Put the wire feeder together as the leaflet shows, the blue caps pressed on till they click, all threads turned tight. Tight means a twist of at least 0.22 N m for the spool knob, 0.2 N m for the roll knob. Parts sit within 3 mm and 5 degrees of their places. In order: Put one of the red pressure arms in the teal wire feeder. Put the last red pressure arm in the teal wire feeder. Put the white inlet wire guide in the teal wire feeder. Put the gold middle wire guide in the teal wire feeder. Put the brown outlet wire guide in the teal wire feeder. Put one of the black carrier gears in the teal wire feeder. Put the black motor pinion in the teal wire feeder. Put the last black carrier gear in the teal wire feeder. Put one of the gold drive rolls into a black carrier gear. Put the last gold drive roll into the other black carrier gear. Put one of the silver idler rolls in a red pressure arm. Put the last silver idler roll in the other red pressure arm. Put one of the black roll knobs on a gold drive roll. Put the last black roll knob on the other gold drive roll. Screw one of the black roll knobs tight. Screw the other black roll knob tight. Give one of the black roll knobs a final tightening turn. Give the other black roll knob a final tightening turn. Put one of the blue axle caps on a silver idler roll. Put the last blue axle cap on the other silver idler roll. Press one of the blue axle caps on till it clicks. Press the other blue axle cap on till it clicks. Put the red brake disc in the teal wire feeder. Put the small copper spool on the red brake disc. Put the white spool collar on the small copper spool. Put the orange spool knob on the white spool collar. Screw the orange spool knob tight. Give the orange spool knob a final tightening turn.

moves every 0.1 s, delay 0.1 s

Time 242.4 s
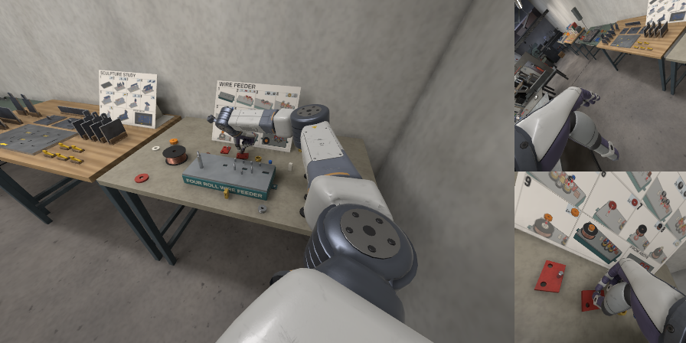C540 R479622436500600500552500585000t515536622i517554623m506544572r490540564l479539558e531557363 L347485224500600500581500441096t515512623i521394624m504394625r487393622l472396602e402496167 E445540

Rt499491503i498513503m500500502r500500502
R500500500499500500500t500496501i499506501
R500500499t501500500i500500501
R500500498t500501500i500498500
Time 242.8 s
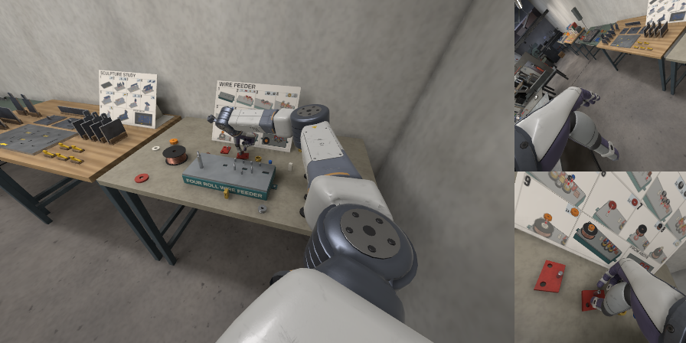C540 R479622436500600499552500585010t515529625i515565626m506544574r490540566l479539560e531557363 L347485224500600500581500441096t515512623i521394624m504394625r487393622l472396602e402496167 E445540

Rt500501500
hold
hold
Rt500506500i501494500
hold
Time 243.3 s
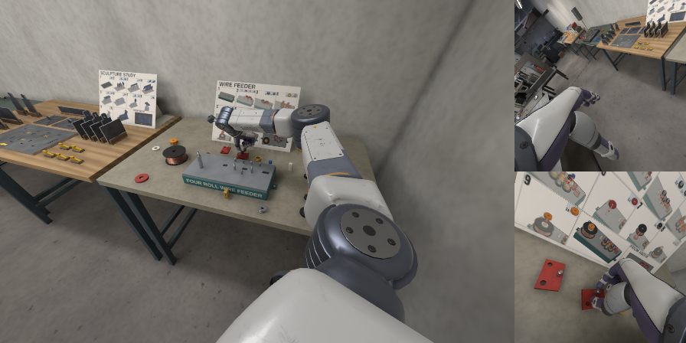C540 R479622435500600499553501585007t515531625i515562626m506544574r490540566l479539560e531557363 L347485224500600500581500441096t515512623i521394624m504394625r487393622l472396602e402496167 E445540

Rt500506500i501494500
Rt500506500i500494500
Rt500505500i500494500
Rt500503499i500496499
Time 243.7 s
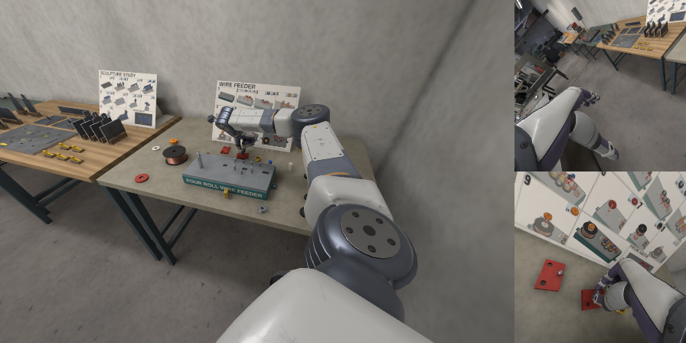C540 R479622435500600499552501585000t515537625i516557627m506544574r490540566l479539560e531557363 L347485224500600500581500441096t515512623i521394624m504394625r487393622l472396602e402496167 E445540

Rt501507497i502492496m500500499r500500498l500500498
Rt501512495i502487494m500500497r500500497l500500497
R500496499500497500500t501515494i502488494r500500497
R500487499500491500500t501515495i502487495m500500497r500500497l501500497
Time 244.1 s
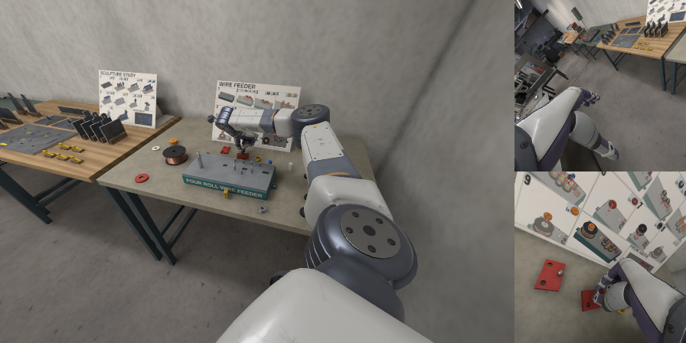C540 R479621435500600499552501586000t515538624i516555625m506544572r490540564l479539557e531557363 L347485224500600500581500441096t515512623i521394624m504394625r487393622l472396602e402496167 E445540

R500480496500481500500m500500497r500500497e523491497
R500476493500469500500t502513496m500500497r500500497l501501498e536491494
R500478489500460500500m500500497r500500497l500500498e544495491
R500480486500455500500e544498489
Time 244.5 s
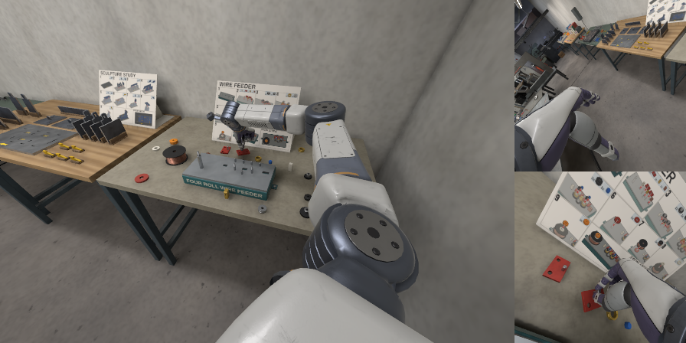C540 R479613433501600499518501598000t514538624i516556626m506544568r490540560l479540555e543554361 L347485224500600500581500441096t515512623i521394624m504394625r487393622l472396602e402496167 E446540

R499484484500454500500m500500497r500501497l500500498
R498486484500454500500
R498488483500454500500m500500497l500501498
R498489483500454500500
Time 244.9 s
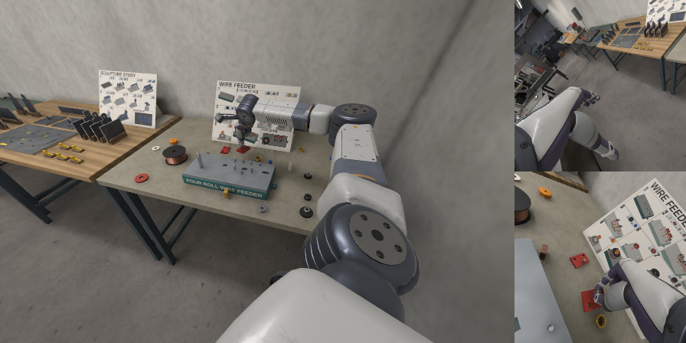C540 R479607427502600500457501590000t514538624i516555626m506544565r491541557l479540552e557554357 L347485224500600500581500441096t515512623i521394624m504394625r487393622l472396602e402496167 E445540

R499491483500454500500t503514496m500501498r499501499l500501499
R499492483500454500500
R499492483500454500500
R498493482500453500500m500500499r500502499l500501499
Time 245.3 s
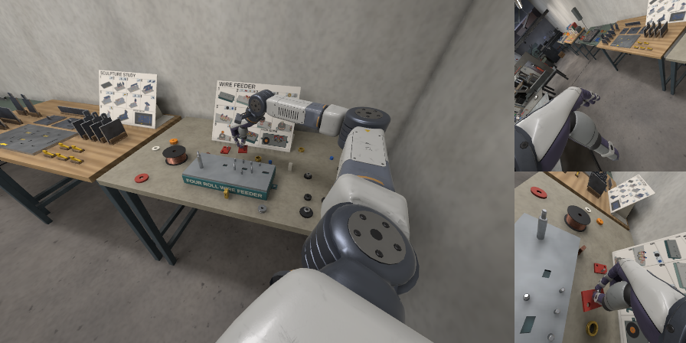C540 R478604420501600501413501549000t515538625i516556626m506545563r490541557l478541551e561555355 L347485224500600500581500441096t515512623i521394624m504394625r487393622l472396602e402496167 E445540

R498494481500454500500
R497494480500453500500e483496506
R498494479500453500500e478494509
R498495478500453500500
